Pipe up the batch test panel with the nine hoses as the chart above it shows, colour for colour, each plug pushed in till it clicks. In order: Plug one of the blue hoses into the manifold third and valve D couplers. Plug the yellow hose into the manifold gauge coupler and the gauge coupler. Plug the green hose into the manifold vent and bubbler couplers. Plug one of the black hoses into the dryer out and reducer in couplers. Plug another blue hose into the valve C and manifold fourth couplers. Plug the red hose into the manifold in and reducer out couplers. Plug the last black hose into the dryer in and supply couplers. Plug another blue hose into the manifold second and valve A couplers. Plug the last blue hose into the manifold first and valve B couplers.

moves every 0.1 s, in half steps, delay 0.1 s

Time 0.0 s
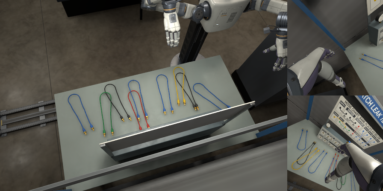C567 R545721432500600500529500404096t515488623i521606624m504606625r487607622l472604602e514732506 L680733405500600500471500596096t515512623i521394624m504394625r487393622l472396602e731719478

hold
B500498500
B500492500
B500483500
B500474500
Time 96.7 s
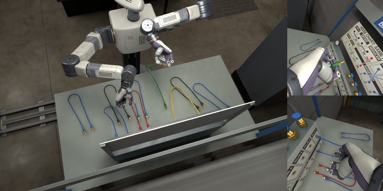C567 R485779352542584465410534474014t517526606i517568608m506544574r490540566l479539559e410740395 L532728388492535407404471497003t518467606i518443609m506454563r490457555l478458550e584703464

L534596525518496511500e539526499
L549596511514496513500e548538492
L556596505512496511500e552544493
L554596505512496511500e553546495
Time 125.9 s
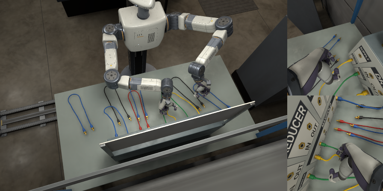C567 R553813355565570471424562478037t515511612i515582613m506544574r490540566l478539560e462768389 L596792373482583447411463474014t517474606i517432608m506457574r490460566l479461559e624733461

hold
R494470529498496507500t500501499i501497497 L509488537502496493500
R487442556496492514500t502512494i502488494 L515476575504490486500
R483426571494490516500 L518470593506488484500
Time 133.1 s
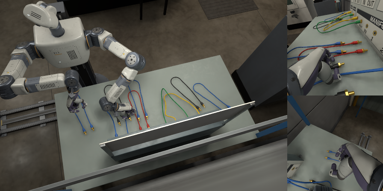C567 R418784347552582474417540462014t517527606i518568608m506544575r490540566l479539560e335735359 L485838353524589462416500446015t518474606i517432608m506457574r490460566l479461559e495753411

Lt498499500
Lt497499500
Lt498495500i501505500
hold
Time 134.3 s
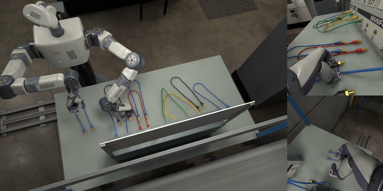C567 R418784347552582474417540462014t517527606i518568608m506544575r490540566l479539560e335735359 L485838353524589461416499446006t519471607i518443609m506457574r490460566l479461559e496754412

Lt500477488i504519486r500500497
Lt501476486i505520485m500500497l501500497
Li505520485m500500497r500500497
Li505521485m500500497r500500497l501499498
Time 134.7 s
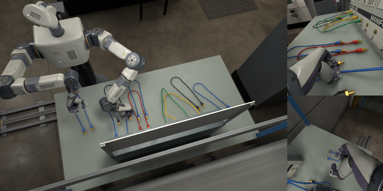C567 R418784347552582474417540462014t517527606i518568608m506544575r490540566l479539560e335735359 L485838353524589462416499446002t520468606i519444608m507457571r490460563l479461557e495754411

Lm500500497l501499498
Lt500477486m500500497r500500497l500500498
Lm500500497l500500498
R495500497 L501496502
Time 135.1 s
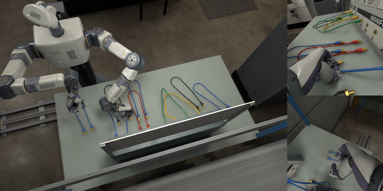C567 R418784347552582474417540462014t517527606i518568608m506544575r490540566l479539560e335735359 L485838353524589462416499446002t521467606i518443608m507457568r490460560l479460554e495754411

R463500488 L499458502m500500497r500499498l500499498
R427500479 L497416503500502500500
R414498477 L483394505492506500500
R425498480 L472394510484508503500i505522484m500499499r499499499l500499499
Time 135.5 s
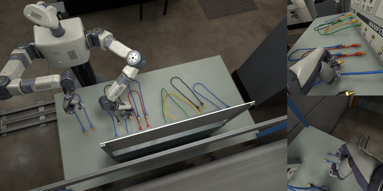C567 R411784344552582474417540462014t517527606i518568608m506544575r490540566l479539560e327736358 L485830354524589462415499447002t520467606i518443608m507457564r490459558l479459552e496750414

R459500489 L465400514480512504500
R489502497 L461404515476514505500e511452545
L459406516476514505500m500499499r500499499
L457408517476514505500
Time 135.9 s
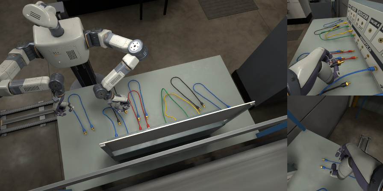C567 R400784342552581474417541462014t517527606i518568608m506544575r490540566l479539560e316737358 L477807356518583447411490455002t520467606i518443608m507456563r490458557l478458551e500739424

L455406517476514505500
L455406517474516505500
L456406515474516505500e501468541
L456406515474514505500e499466540
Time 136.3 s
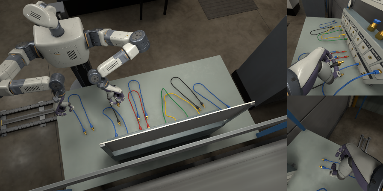C567 R400784342552582474417541462014t517527606i518568608m506544575r490540566l479539560e317737358 L468787359508573432408480467002t520467606i518443608m507455562r490458556l478458551e501732433

L456406515476514505500e498470536
L456408515476516505500e499476534
L459406516476516505500e500478535
L465406516476514505500e498480536
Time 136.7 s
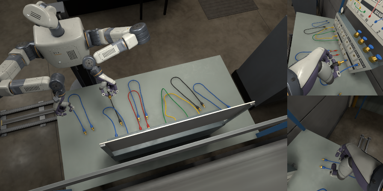C567 R400784342552582474417540462014t517527606i518568608m506544575r490540566l479539560e317737358 L459768362499561421406473480002t520467606i518443608m507455562r490458556l478458551e501726441

L473402516475510501500e495478533
L482398516478504496500e489472528
L488396516480500495500e486472525
L492396515480500495500e489476526
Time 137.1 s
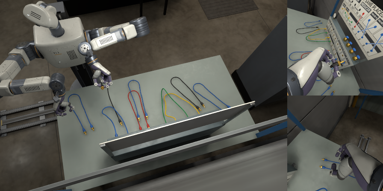C567 R401784342552582474417540462014t517527606i518568608m506544575r490540566l479539560e317737358 L452744365491544411405469494002t520467606i518443608m507455562r490458556l478458551e500721448

L496396514477500494500e489478526
L496398516477500494500e488478524
L494396516479500493500e485478521
L494396516479500493500e485478519
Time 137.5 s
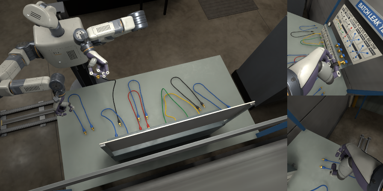C567 R401784342552582474417540462014t517527606i518568608m506544575r490540566l479539560e317737358 L450721368493530405404473499002t520467606i518443608m507455562r490458556l478458551e497715453

L496396514479500493500e484480517
L496400514479500493500e484480515
L497420511482500495500e487484512
L498440507487500498500
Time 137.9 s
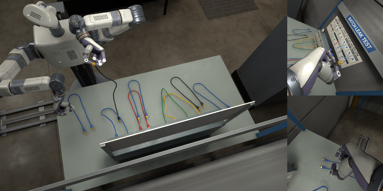C567 R400784342552582474417540462014t517527606i518568608m506544575r490540566l479539560e317737358 L449698371494516402403477503002t520467606i518443608m507455562r490458556l478458551e494711457

L499462502
L498480501
L500486500
L500486500
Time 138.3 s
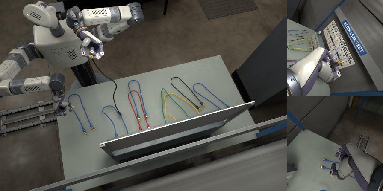C567 R401784342552582474417540462014t517527606i518568608m506544575r490540566l479539560e317737358 L449689372494511401402479504002t520467606i518443608m507455562r490458556l478458551e492709458

L500486500
L500486500
L500486500
L500486500
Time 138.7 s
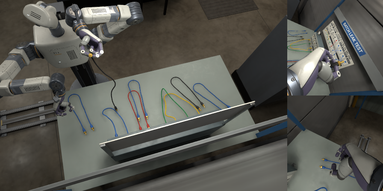C567 R400784342552582474417540462014t517527606i518568608m506544575r490540566l479539560e317737358 L449686372494511401402479504002t520467606i518443608m507455562r490458556l478458551e491708458

L500486500
L498484501
L498476501
L500466500
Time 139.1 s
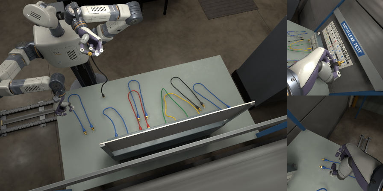C567 R401784342552582474417540462014t517527606i518568608m506544575r490540566l479539560e317737358 L449683372494511401402479504002t520467606i518443608m507455562r490458556l478458551e490707457

L500452500
L500444500
L500462500
hold
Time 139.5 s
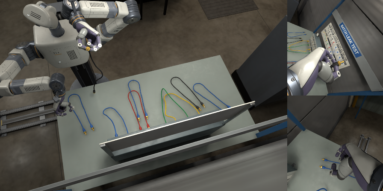C567 R401784342552582474417540462014t517527606i518568608m506544575r490540566l479539560e317737358 L449673372494511401402479504002t520467606i518443608m507455562r490458556l478458551e487704457

hold
hold
hold
L498498501
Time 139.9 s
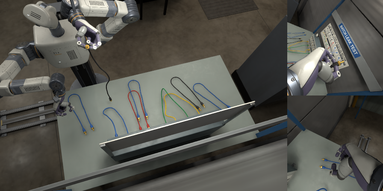C567 R401784342552582474417540462014t517527606i518568608m506544575r490540566l479539560e317737358 L449672372494511401402479504002t520467606i518443608m507455562r490458556l478458551e486704457

R500498500
hold
hold
hold
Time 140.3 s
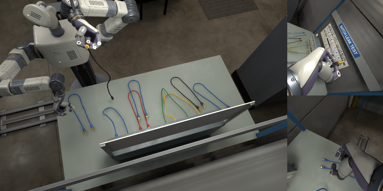C567 R401784342552582474417540462014t517527606i518568608m506544575r490540566l479539560e317737358 L449672372494511401402479504002t520467606i518443608m507455562r490458556l478458551e486704457

hold
L500500500
hold
hold
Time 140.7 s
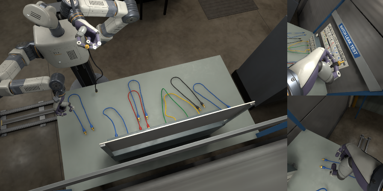C567 R401784342552582474417540462014t517527606i518568608m506544575r490540566l479539560e317737358 L449672372494510401402479504002t520467606i518443608m507455562r490458556l478458551e486704457

hold
hold
hold
hold
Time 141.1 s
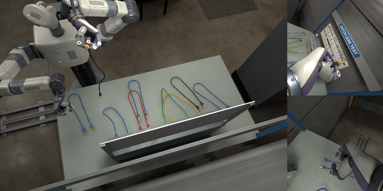C567 R401784342552582474417540462014t517527606i518568608m506544575r490540566l479539560e317737358 L449672372494511401402479504002t520467606i518443608m507455562r490458556l478458551e486704457

hold
hold
hold
R464496475499504502500 L486502465e483490484
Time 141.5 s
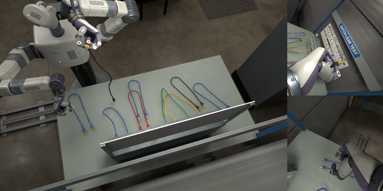C567 R401784342552582474417540462014t517527606i518568608m506544575r490540566l479539560e317737358 L449672372494511401402479504002t520467606i518443608m507455562r490458556l478458551e486704457

R425490451499508502500 L471504429
R405490438499510502500 L462506411
R403490437499510504500 L459506410
R410488441497510505500 L465506414
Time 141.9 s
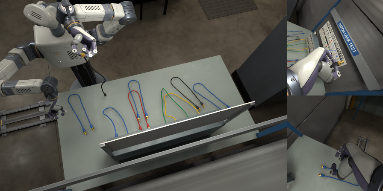C567 R388782333549582471415539466014t517526606i518568608m506544575r490540566l479539560e306738359 L444672360494511401402479504002t520467606i518443608m507455562r490458556l478458551e481701449

R412486442497510505500e435504521 L470506419
R415488443497510505500 L470504419
R420490448499510504500 L467504416
R449496467 L463506415
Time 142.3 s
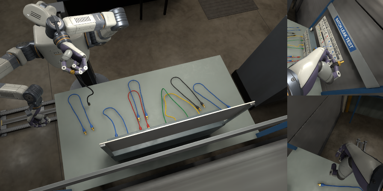C567 R369780321544583466411535471014t517526606i518568608m506544575r490540566l479539560e292740363 L437673342494511401402478504002t520467606i518443608m507455562r490458556l478458551e471699437

L465506416
L468506420
L470506419
L468504418498498501500
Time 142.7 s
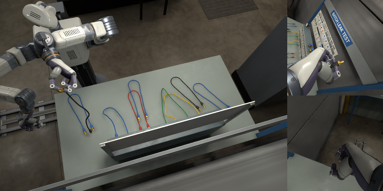C567 R362779316542584466410535474014t517526606i518568608m506544575r490540566l479539560e288741365 L429675324494511401402479504002t520467606i518443608m507455562r490458556l478458551e458700424

R498500499 L465506416
R498500499 L464512419
L469522430e439538447
L483536457e480536460
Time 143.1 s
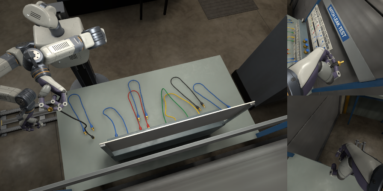C567 R362779316542584465410534474014t517526606i518568608m506544575r490540566l479539560e288741365 L422676306495511401402478503002t519467606i518443608m507455562r490458556l478458551e442705412

L497544484e520528475
L504534501
L503522503
L499516502
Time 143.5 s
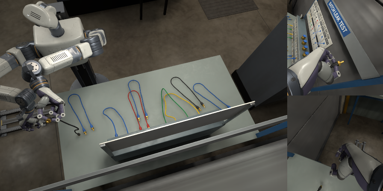C567 R362779316542584465410534474014t517526606i518568608m506544575r490540566l479539560e288741365 L420684300495510401402478503002t519467606i518443608m507455562r490458556l478458551e442711406

L496518501
L498518501
L502516501
L502510501
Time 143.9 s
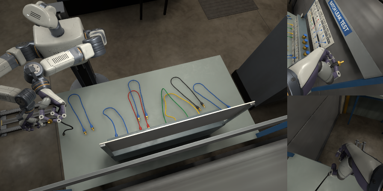C567 R362779316542584465410535474014t517526606i518568608m506544575r490540566l479539560e288741365 L420688300495510401402478503002t520467606i518443608m507455562r490458556l478458551e445712406

hold
hold
hold
hold
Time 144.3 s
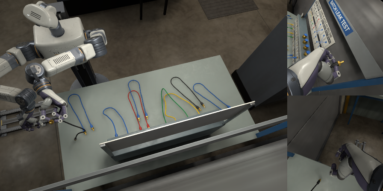C567 R362779316542584465410534474014t517526606i518568608m506544575r490540566l479539560e288741365 L420690300495510401402478503002t519467606i518443608m507455562r490458556l478458551e446712406

L495532518
L492566536502500499500
L494580550509500502500
L494582558518500505500
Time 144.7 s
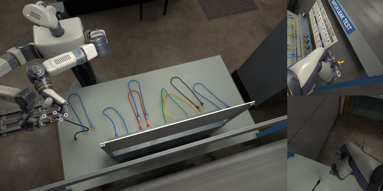C567 R362779316542584465410535474014t517526606i518568608m506544575r490540566l479539560e288741365 L419696304495510401402479503002t519467606i518443608m507455562r490458556l478458551e451712407

L494584564523500508500
L492584565525500507500
L492582565525500507500
L494582564525500507500
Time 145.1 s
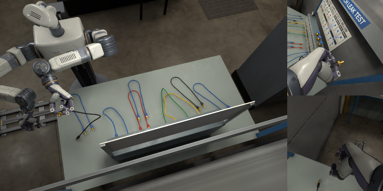C567 R362779316542584465410534473014t517526606i518568608m506544575r490540566l479539560e288741365 L417714317494524403403474500002t519467606i518443608m507455562r490458556l478458551e460714409

L497584563525500507500e523498516
L504584557523500508500e520484527
L521588544519498509500e528492525
L541590528515496510500e543516513
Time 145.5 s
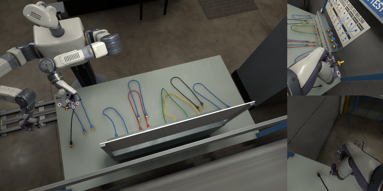C567 R362779316542584465410534473014t517526606i518568608m506544575r490540566l479539560e288741365 L417733331492539408405470495002t519467606i518443608m507455562r490458556l478458551e466713412

L555592517514496513500e556534505
L558592514512496513500e557540504
L556590515512496511500
L554588516511496509500
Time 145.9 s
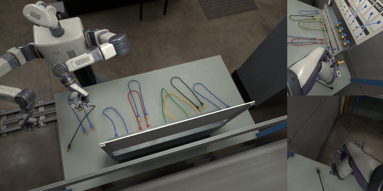C567 R362779316542584465410534473014t517526606i518568608m506544575r490540566l479539560e288741365 L427753336491547412408462490002t519467606i518443608m507455562r490458556l478458551e477719414

L554588516510496512500
L554588516510496512500
L556590515512496511500
L556590515512496511500
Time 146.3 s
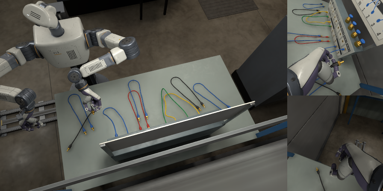C567 R362779316542584465410535473014t517526606i518568608m506544575r490540566l479539560e288741365 L439772339489552415412456484002t519467606i518443608m507455562r490458556l478458551e489729417

L555590517512496511500
L555590517510496512500
L557590517509496510500
L556590515509496510500
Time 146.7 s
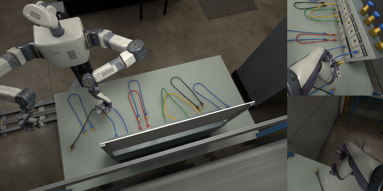C567 R362779316542584465410535473014t517526606i518568608m506544575r490540566l479539560e288741365 L451792343487558419416450478002t519467606i518443608m507455562r490458556l478458551e499741422

L554588514509496510500
L549578513509496510500
L532548510506496507500
hold
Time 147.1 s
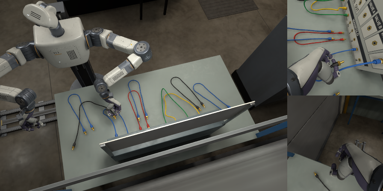C567 R362779316542584465410534473014t517526606i518568608m506544575r490540566l479539560e288741365 L462811346485562423421446472002t519467606i518443608m507455562r490458556l478458551e507752428

hold
hold
hold
R535532492498510509500 L500500500
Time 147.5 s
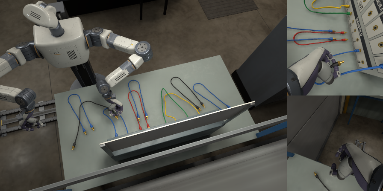C567 R362779316542584465410534474014t517526606i518568608m506544575r490540566l479539560e288741365 L463813346485563423422445471002t519467606i518443608m507455562r490458556l478458551e507753429

R569564486499520517500e604488464
R589580483498524521500e634478466
R586576481498526521500e643480475
R581576485497526520500e644506479
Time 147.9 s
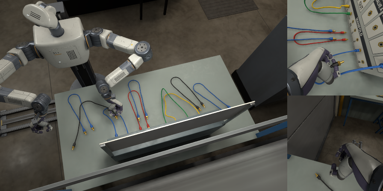C567 R373790314529587460404525484014t517526606i518568608m506544575r490540566l479539560e306739359 L463813346485563423422445470002t519467606i518443608m507455562r490458556l478458551e507753429

R579576484497524520500e646532485
R580578483497524520500e646554493
R580578481497524520500
R573584485499520517500e626586511
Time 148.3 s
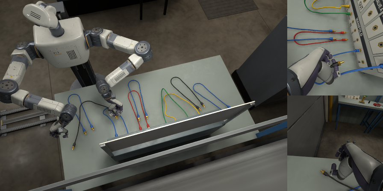C567 R387805310511589456401512500014t517526606i518568608m506544575r490540566l479539560e337744356 L463813346485563423422445471002t519467606i518443608m507455562r490458556l478458551e507753429

R557586490498516513500e598606513
R529580494498510507500e554602507
R507568496e517576501 L498500501
R497538497e497538497
